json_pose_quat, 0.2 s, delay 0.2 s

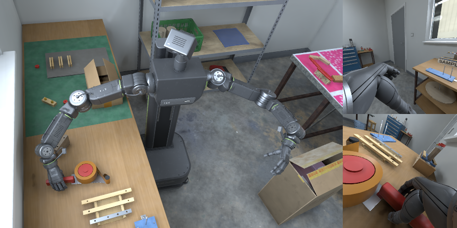R 393 -629 21, -3 17 -98, 99 17 0, 48, tips 13 9 105, 17 69 105, 4 70 105, -11 71 102, -23 72 92. L 582 333 280, 3 -68 -74, -97 17 -19, 81, tips 12 11 103, 18 -89 104, 3 -90 106, -11 -90 102, -23 -88 86. Base. Camera 1069 -392 1336, -61 24 -76, 22 97 12
{"right": {"position": [0.393, -0.629, 0.021], "rotation": [0.068, -0.641, -0.762, -0.057], "gripper": 0.048, "thumb": [0.013, 0.009, 0.105], "index": [0.017, 0.069, 0.105], "middle": [0.004, 0.070, 0.105], "ring": [-0.011, 0.071, 0.102], "little": [-0.023, 0.072, 0.092]}, "left": {"position": [0.582, 0.333, 0.280], "rotation": [0.210, 0.573, -0.735, 0.295], "gripper": 0.081, "thumb": [0.012, 0.011, 0.103], "index": [0.018, -0.089, 0.104], "middle": [0.003, -0.090, 0.106], "ring": [-0.011, -0.090, 0.102], "little": [-0.023, -0.088, 0.086]}, "base": [0.000, 0.000, 0.000]}

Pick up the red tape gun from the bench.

{"right": {"position": [0.393, -0.629, 0.014], "rotation": [0.066, -0.642, -0.762, -0.056], "index": [0.017, 0.070, 0.105], "middle": [0.003, 0.070, 0.105], "little": [-0.023, 0.072, 0.091]}, "left": {"index": [0.018, -0.089, 0.105]}}
